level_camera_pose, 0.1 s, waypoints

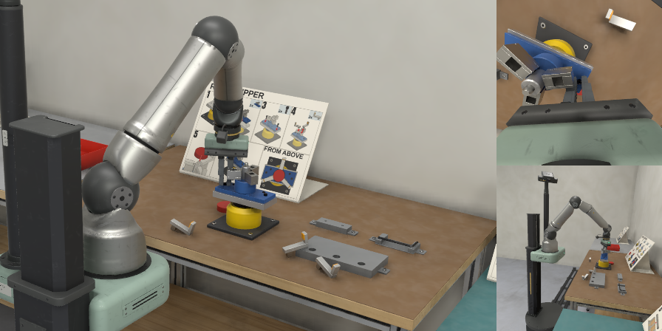R -30 727 1994, 0 100 0, -100 0 4, 9. Base. Camera 1691, 1 32 95, 100 -4 0
R493682748500600500400500504009 B500500500

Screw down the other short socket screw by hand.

R493682749500600500410500544000
